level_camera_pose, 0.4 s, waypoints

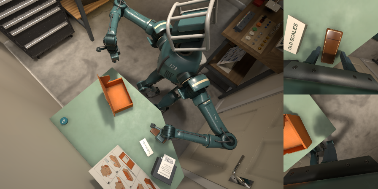R -126 850 558, 0 100 1, -35 -1 94, 0. L 203 948 58, -1 100 -1, 67 1 74, 64. Base. Camera 981, 8 94 34, 100 -8 0
R468712390500600501465499594000 L551737265499600499567501574064 B500500500

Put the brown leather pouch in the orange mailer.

R468713389 L551742264498600499568501573064
